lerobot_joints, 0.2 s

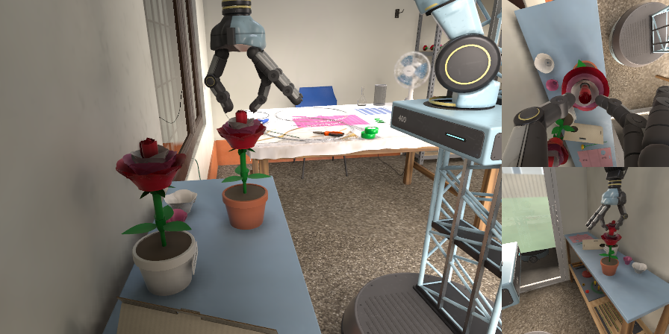R joints 35 23 49 110 -21 56 -136, 637 50 1097, 0 0 -100, -94 34 0, 35, tips 0 -30 176, 30 122 160, 0 28 178, -30 124 158. Torso joints 510. Camera 721 787 1213, -13 -93 -34, -99 15 -4
{"j1.pos": 35.0, "j2.pos": 23.1, "j3.pos": 49.2, "j4.pos": 110.4, "j5.pos": -21.2, "j6.pos": 55.7, "j7.pos": -136.0, "grip.pos": 23, "thumb_x.pos": 0.0, "thumb_y.pos": -30.3, "thumb_z.pos": 175.6, "index_x.pos": 30.3, "index_y.pos": 121.6, "index_z.pos": 159.8, "middle_x.pos": 0.0, "middle_y.pos": 28.4, "middle_z.pos": 177.9, "ring_x.pos": -30.3, "ring_y.pos": 124.0, "ring_z.pos": 157.7, "t1.pos": 510.4}

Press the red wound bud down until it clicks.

{"j1.pos": 35.4, "j2.pos": 23.0, "j3.pos": 49.7, "j4.pos": 109.3, "j5.pos": -20.1, "j6.pos": 57.7, "j7.pos": -137.0, "grip.pos": 19, "thumb_x.pos": 0.0, "thumb_y.pos": -26.3, "thumb_z.pos": 175.6, "index_x.pos": 30.3, "index_y.pos": 124.3, "index_z.pos": 157.0, "middle_x.pos": 0.0, "middle_y.pos": 23.4, "middle_z.pos": 177.9, "ring_x.pos": -30.3, "ring_y.pos": 124.1, "ring_z.pos": 157.8, "t1.pos": 510.3}
